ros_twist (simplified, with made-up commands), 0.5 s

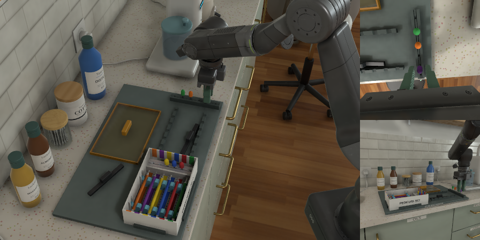R 373 -463 55, 0 0 -100, -44 -90 0, 24. Base. Camera 664 570 1007, -14 -70 -70, -98 19 0

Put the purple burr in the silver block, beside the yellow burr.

twist: {linear: {x: 0.001, y: 0.000, z: 0.005}, angular: {x: 0.00, y: 0.00, z: 0.00}}
gripper: {position: 0.000}
cmd_vel: {linear: {x: 0.000, y: 0.000}, angular: {z: 0.000}}
